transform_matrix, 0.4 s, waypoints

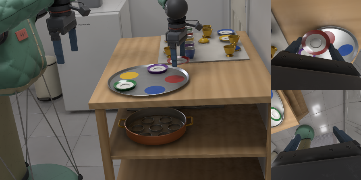R 513 -431 243, 0 0 -100, 0 -100 0, 110. L 809 -27 71, 0 1 -100, -23 -97 0, 91. Base. Camera 973 -1500 594, -21 89 -40, 98 19 -9
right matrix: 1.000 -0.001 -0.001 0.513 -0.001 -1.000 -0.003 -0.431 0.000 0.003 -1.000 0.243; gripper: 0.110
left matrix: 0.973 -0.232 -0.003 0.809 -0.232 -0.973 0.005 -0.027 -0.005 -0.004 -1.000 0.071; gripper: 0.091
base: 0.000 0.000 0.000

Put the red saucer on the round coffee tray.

right matrix: 1.000 -0.001 0.000 0.513 -0.001 -1.000 -0.003 -0.432 0.000 0.003 -1.000 0.243
left matrix: 0.978 -0.207 -0.004 0.795 -0.207 -0.978 0.000 -0.073 -0.004 0.001 -1.000 0.044; gripper: 0.081
base: 0.000 0.000 0.001
